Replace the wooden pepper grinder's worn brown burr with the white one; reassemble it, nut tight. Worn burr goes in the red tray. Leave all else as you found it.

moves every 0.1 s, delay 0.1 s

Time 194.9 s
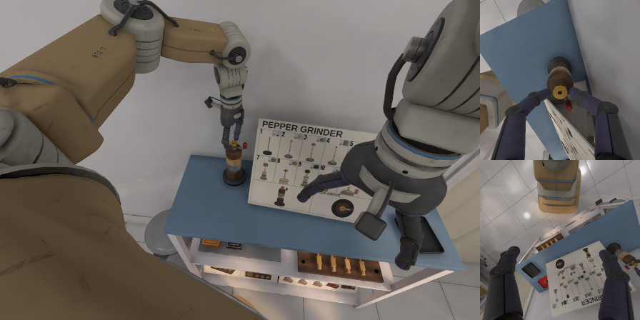C549 R540575285500600500425500566126t500426646i500574647e574500245 L496628381501600500524500597029t500523646i500478646e456538350 E541549

L500498497500444501500
L500497498500443500500e504499500
L499499498500443500500e504499500
L500498498500443500500
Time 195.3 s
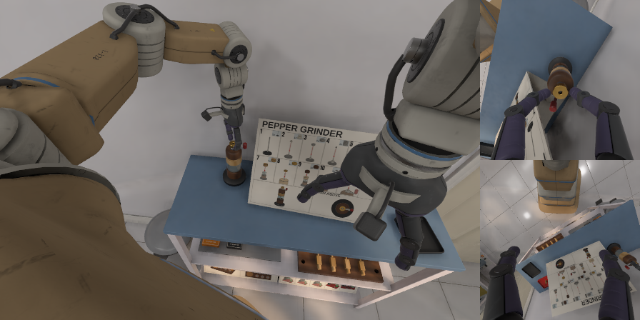C549 R540575285500600500425500566126t500426646i500574647e574500245 L496628381500600500454500589031t500524646i500477646e457538350 E541549

L500498497500443500500e504501501
L499498498500443500500
L500498498500444500500e504499499
L499499497500443500500
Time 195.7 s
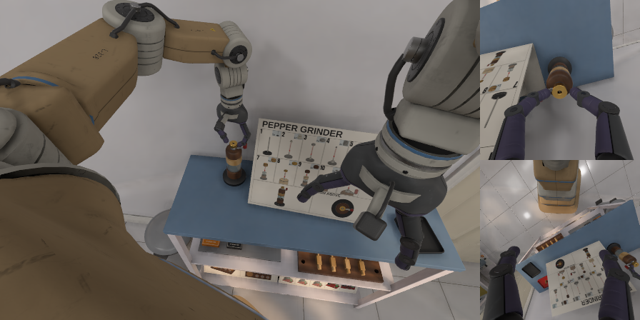C549 R540575285500600500425500566126t500426646i500574647e574500245 L496628381500600500401500516031t500524646i500477646e457538350 E541549

L500497498500442500500e504500500
L499498498500443500500e504498500
L501498498500442500500
L500499498500444500500e503502499
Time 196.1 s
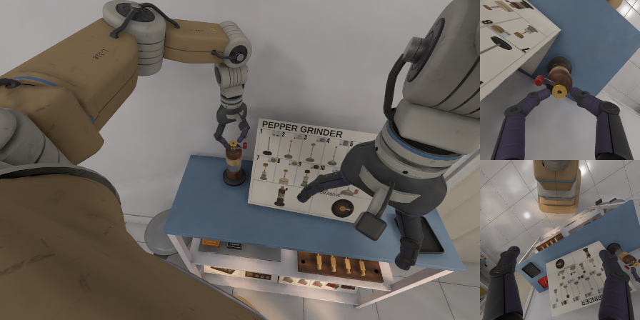C549 R540575285500600500425500566126t500426646i500574647e574500245 L496628381500600500421500439031t500524646i500477646e457538350 E541549

L499499498500442500500
L499500498500442500500
L500502498500447500500
L500503497500465500500
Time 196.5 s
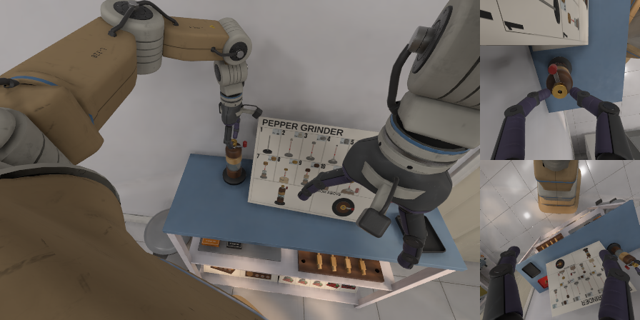C549 R540573285500600500425500566126t500426646i500574647e574499244 L496627381500600500493500400031t500524646i500477646e457539350 E541549

hold
hold
hold
L499498498501502500500t500495500i500505500
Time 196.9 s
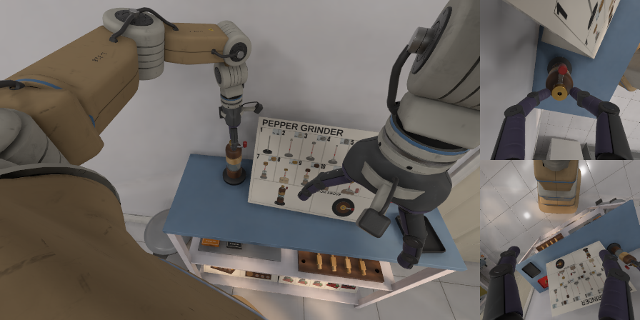C549 R540574285500600500425500566126t500426646i500574647e574499244 L496628381500600500513500401031t500524646i500477646e456540350 E541549

L499498498501504500500
L500498498500505500500t500495500
L500498498500505500500t500495500i500501500
L500499498500506500500t500496498i500506498
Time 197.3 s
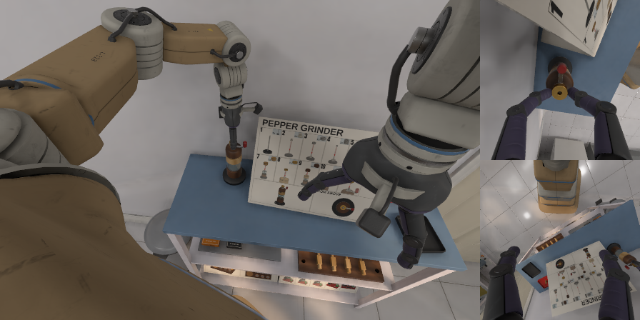C549 R540574285500600500425500566126t500426646i500574647e574499244 L496628381500600500508500400024t500520646i500480647e456540350 E541549

L500499498500510500500t500491496i500513495
L500498498500528500500t500487495i500520492
L500498498500547500500t500487495i500520492
L500498498500555500500t500487495i500521492
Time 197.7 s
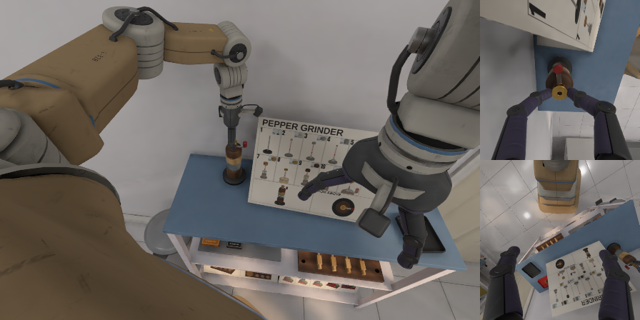C549 R540574285500600500425500566126t500426646i500574647e574499244 L496628381500600500487500401020t500518645i500481646e456539350 E541549

L500498498501557500500t500487494i500521491
L500498497501558500500e504490500
L500498497500559500500
L500497497500559500500t500487495
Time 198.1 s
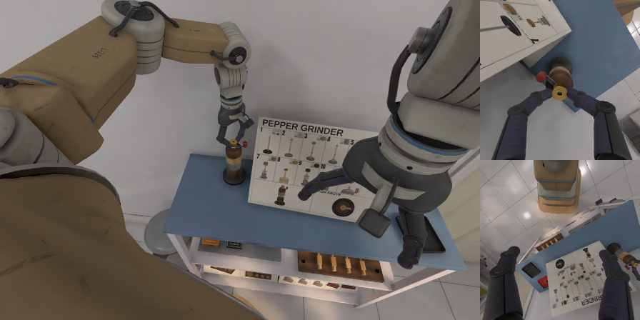C549 R540574285500600500425500566126t500426646i500574647e574499244 L496629381500600501413501451019t500517645i500482646e457535350 E541549

L500497497500559500500
L500498497500557500500
L500498497500559501500e507501499
L499498497500559501500
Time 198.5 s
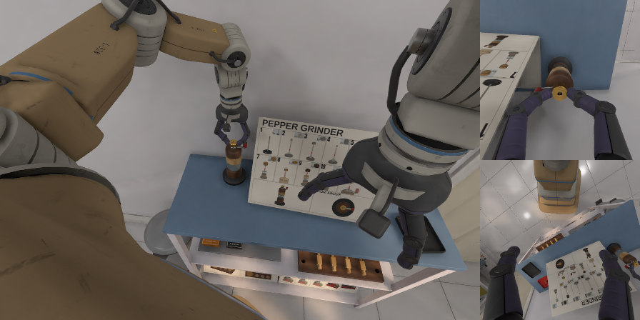C549 R540574285500600500425500566126t500426646i500574647e574499244 L496629381500600500406500533019t500518645i500482646e458533350 E541549

L499498497500558500500e503501500
L499498497500557500500e502502501
L499498498500557500500
L499498498500558500500e503502501
